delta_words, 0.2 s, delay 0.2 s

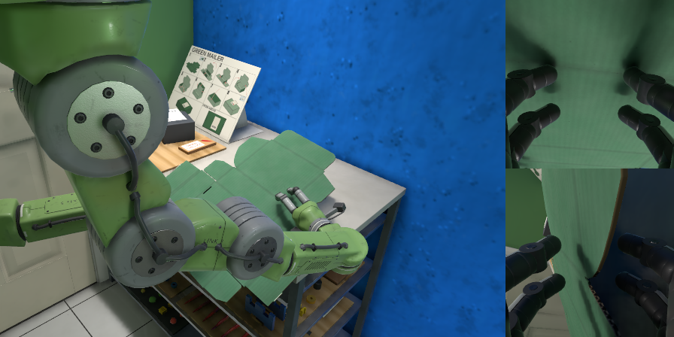R 131 576 844, -36 19 91, 44 90 -1, 44, tips 18 -30 147, 18 30 147, -18 30 147, -18 -30 146. L -92 644 788, 48 72 50, -72 1 69, 52, tips 19 34 147, 18 -34 147, -18 -34 147, -18 34 147. Base. Camera 1459, 3 49 87, 100 -6 0

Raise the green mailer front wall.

R right 0 close 18t500509500i500490500m500490500r500508500 L right 0 tipaway 0 open 1t500500500i500500500m500500500r500501500 B500500500
